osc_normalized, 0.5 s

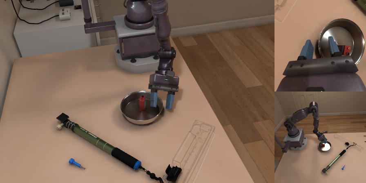R 357 -3 38, 65 -28 -71, -7 -95 31, 47. Camera 1048 -197 730, -74 12 -66, 20 98 -4

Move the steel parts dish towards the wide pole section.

[-0.005, 0.005, 0.019, 0.000, 0.000, 0.000, -0.04]
